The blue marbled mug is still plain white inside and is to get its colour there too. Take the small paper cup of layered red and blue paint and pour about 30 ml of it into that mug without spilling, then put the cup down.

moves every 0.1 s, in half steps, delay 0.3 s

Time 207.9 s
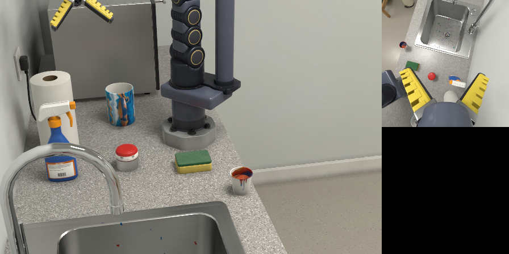C528 R435594556523579443406503466088e456543619

hold
R502502499
R505508491500494500500
R511518478500486500500
R517532463500480500500
R525546451500472500500
R537562441500464500500e473524432
R549574434498458501500e474528418
R561582432498454501500e478538410
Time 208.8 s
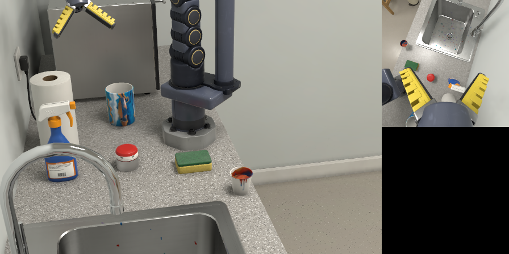C528 R437598552528579445409503458088e453544615

R575592434498450501500e483546400
R592602438497446500500e492554393
R602608448497444500500e504560388
R611612462497444500500e517566385
R618612476497444497500e531570389
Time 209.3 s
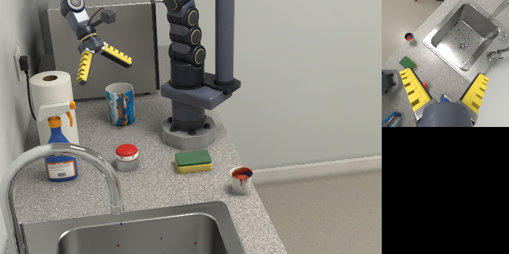C528 R452620534547579461434502425088e446554591

R617612492497444497500e542574396
R616608509499446498500e552574406
R607598521499450498500e558570419
R596592533499454498500e560568431
R583580538499458498500e558562445
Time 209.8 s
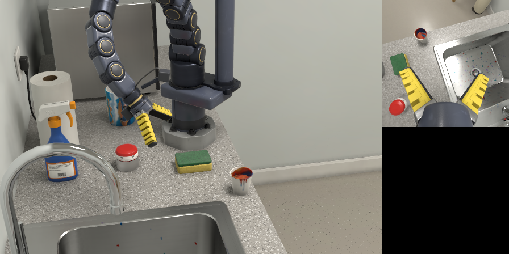C528 R483650525563577490483501402088e452573560

R568568540499464498500e553554457
R554556538500470497500e546546468
R541540534502476499500
R526526523500484500500
R513514513
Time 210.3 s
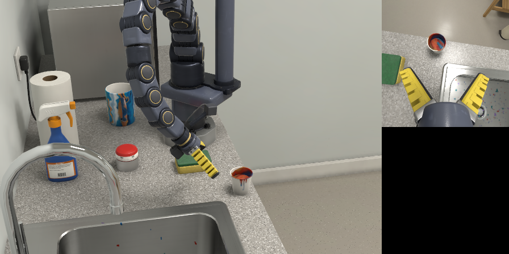C528 R508674534563576516525500403088e467591542

R504506505500498500500
hold
hold
R507502502
R513506507
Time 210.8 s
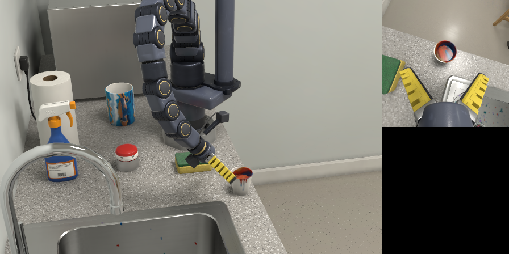C528 R515681539561576525538500407088e473597539

R523514512
R534524516
R538538518502500499500
R540548517
R533548515
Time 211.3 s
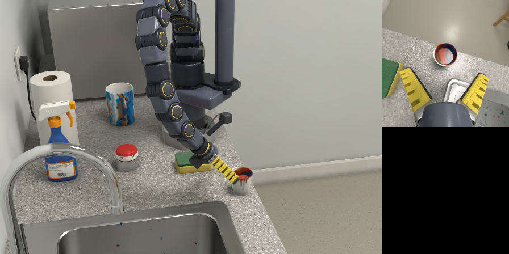C528 R517683541561576525537500407088e475598538

R524542511
R515532506
R510518502
R505508503
R501502502
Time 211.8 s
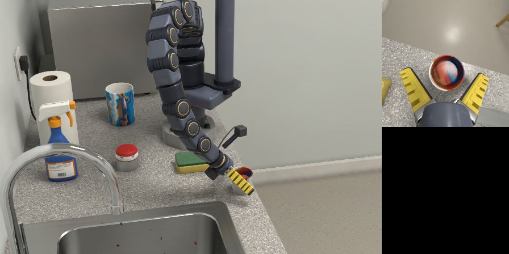C528 R527694545561575525538501407088e481610536

R500500500
hold
hold
R500500500500502500460
R500500500500502500460
R500500500500500500460
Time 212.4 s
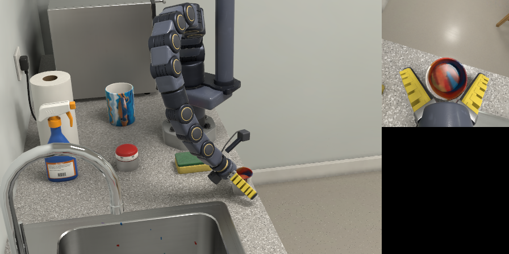C528 R528697546561575525537501407088e482613536

R500500500500500500490
R500500500500500500490
R500500500500500500490
R500500500500500500485
hold
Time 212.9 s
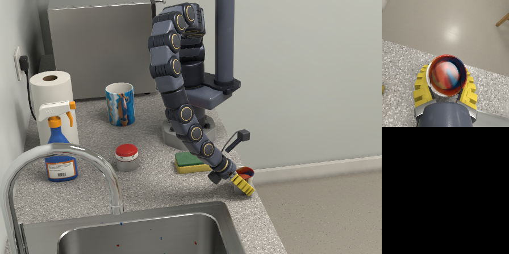C528 R528697546561575525537501407046e482613536

hold
hold
hold
hold
R500500500500500500493
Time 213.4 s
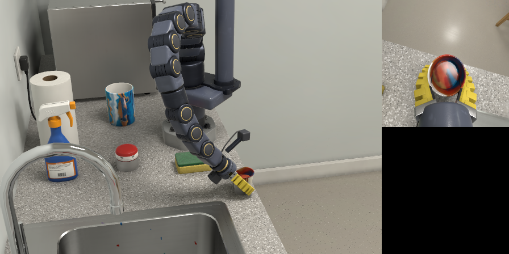C528 R528697546561575525537501407040e482613536

hold
hold
hold
hold
R500488500
